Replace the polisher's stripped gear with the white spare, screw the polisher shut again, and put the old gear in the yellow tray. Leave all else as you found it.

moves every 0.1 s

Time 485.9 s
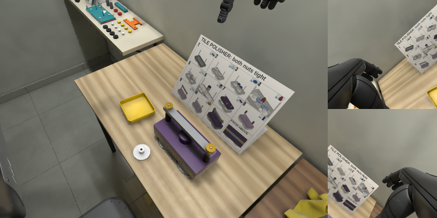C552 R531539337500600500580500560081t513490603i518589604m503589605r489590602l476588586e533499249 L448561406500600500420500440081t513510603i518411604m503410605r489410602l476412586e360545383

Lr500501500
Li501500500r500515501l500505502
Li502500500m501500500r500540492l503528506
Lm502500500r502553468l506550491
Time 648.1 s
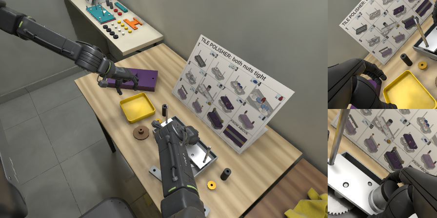C552 R518666343495600506579500561054t513506605i520573606m505573605r492536547l482535542e504593256 L463642390500600500414500448052t513492605i520428606m506428606r492466556l482467550e377561386

Rt500498500i500502500m500502500 L493526585500469500500
R500497499t500498500i500502500m500502500 L493527588501468500500m500496499
R500482498t500490499i500509500m500508500r500500502l500499503 L493527588501468500500e530518500
R501464496i500510500m500508500r500499503 L492526587501468500500
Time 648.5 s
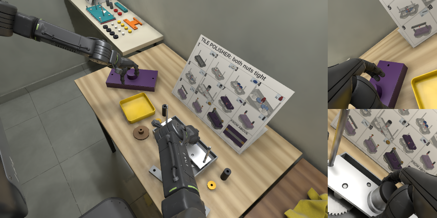C552 R518663343495600506579500561066t513501604i520580606m505578605r492536548l482534544e505593255 L461651418500600499436499423066t513500605i520421606m506422605r492466556l482467550e382566385

R503446486500498500500t500493500i500507499m500506500r500498506l501498505 L492524581501470500500
R506436473500497499500i500500499m500502500r500499505l500499502e532484464 L493520570501474500500
R510433459499495499500r500500503 L495513547502482500500
R513436448499494499500t500501500r500500502l500500501
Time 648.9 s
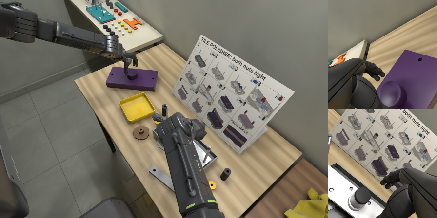C552 R520644336496600506577499564073t513496605i520582605m505582605r492534553l481533547e513589245 L460658438500600499458499409066t513500605i520421606m506422605r492466556l482467550e395572385

R515446438498493499500r500500502 L499501509502495500500
R516458430498492499500
R518476424497492499500r500500502l500500501e520465428
R520492420497491499500l500500501
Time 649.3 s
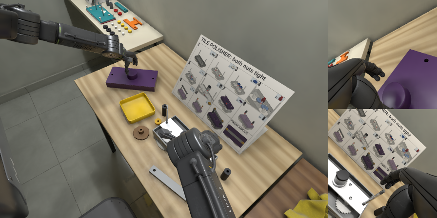C552 R525632314498600504572499570072t513497604i520582605m505582605r492534555l482533548e522580224 L460658440500600500461500408066t513500605i520421606m506422605r492466556l482467550e397573384

R521505418497491498500l500500501
R521512418497491498500l501500502
R519514424498491498500
R516513435498493499500
